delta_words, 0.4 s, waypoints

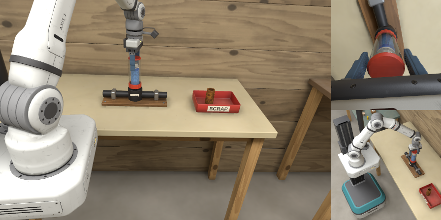R -116 371 990, -1 100 0, -13 0 -99, 67. Base. Camera 552, 3 52 86, 100 -5 0

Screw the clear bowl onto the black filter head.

R right 0 ccw 18 close 52 B500500500
